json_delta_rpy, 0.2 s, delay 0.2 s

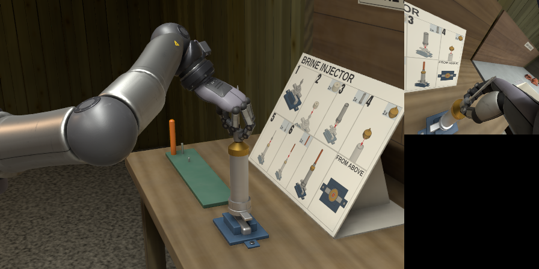R 470 -313 206, 27 10 -96, 31 -95 -1, 11, tips 12 27 104, 20 50 105, 6 50 105, -8 37 47. Base. Camera -136 -1048 541, 55 77 -34, 80 -59 -4

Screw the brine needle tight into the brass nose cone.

{"arm": {"position": {"x": 0.6, "y": 0.8, "z": -0.4}, "rotation": {"roll": -0.1, "pitch": 0.1, "yaw": -23.0}, "grip": 0.00}}
